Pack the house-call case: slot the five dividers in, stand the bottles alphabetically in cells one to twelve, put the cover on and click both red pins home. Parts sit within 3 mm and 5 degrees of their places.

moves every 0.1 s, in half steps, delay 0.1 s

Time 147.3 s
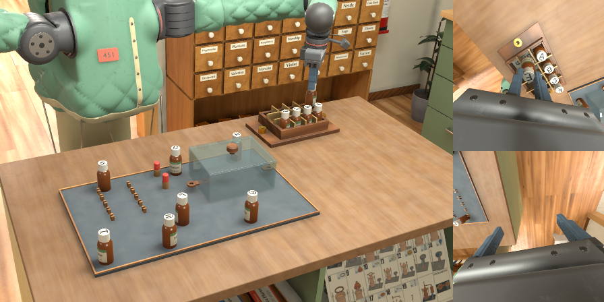C530 R352646515500600500418500443110e257601597 L568680673501600499471499404023e580647798

L502504504
L500514504
L500526504
L501536502
L501544502
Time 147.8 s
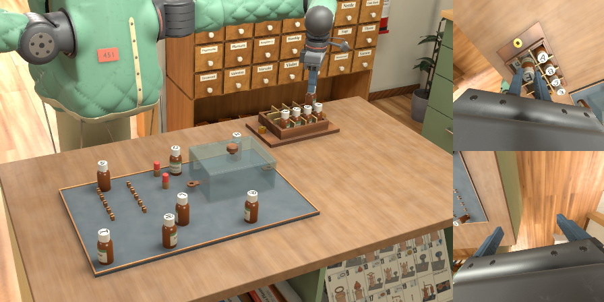C530 R352646515500600500418500443110e257601597 L568685674501600499471499404023e579648799

L499542503
L499532503
L498520501500500500510
L501508502500500500508
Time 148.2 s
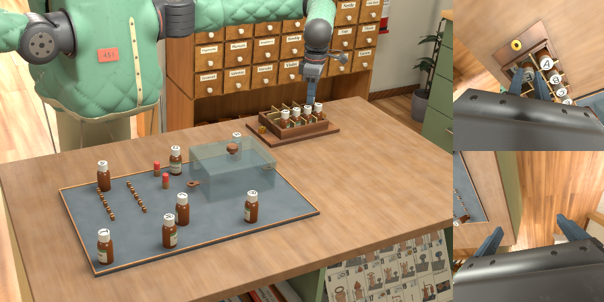C530 R352646515500600500418500443110e257601597 L568693674501600499471499404023e579649800

hold
L499498503
hold
hold
